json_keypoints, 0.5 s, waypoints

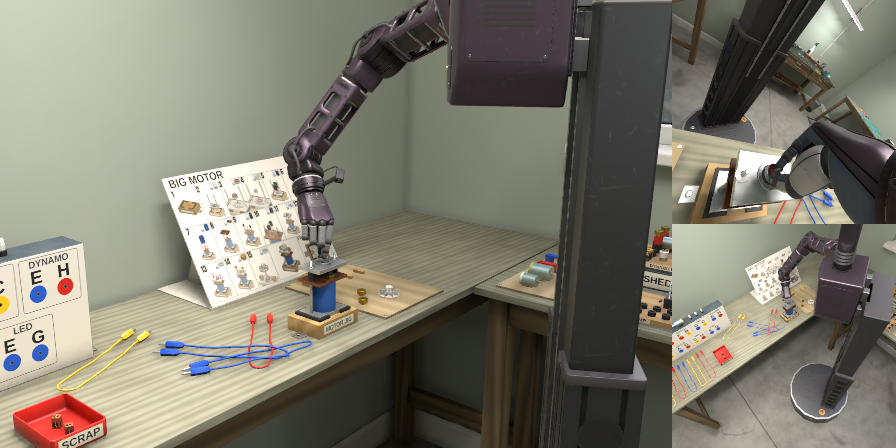R 365 -274 158, 0 0 -100, -47 88 0, 1, tips 13 29 104, 13 49 105, 6 36 62, -9 34 55, -18 33 50. Base. Camera 84 1118 599, 17 -95 -26, -98 -18 0
{"arm": {"points": [364.4, -274.5, 277.8, 369.6, -283.6, 157.8, 359.9, -265.3, 157.8], "thumb": [12.9, 29.3, 104.2], "index": [13.2, 48.9, 105.2], "middle": [5.6, 36.4, 62.1], "ring": [-8.6, 33.7, 55.5], "little": [-18.0, 33.0, 50.1]}, "base": [0.0, 0.0, 0.000]}

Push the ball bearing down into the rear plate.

{"arm": {"points": [363.7, -275.0, 267.8, 369.3, -285.1, 147.8, 358.6, -265.0, 147.8], "thumb": [11.9, 28.3, 105.2], "index": [13.0, 50.1, 105.8], "middle": [5.5, 36.4, 62.6], "ring": [-8.6, 33.6, 55.5], "little": [-17.8, 33.0, 50.2]}, "base": [0.1, 0.1, 0.000]}
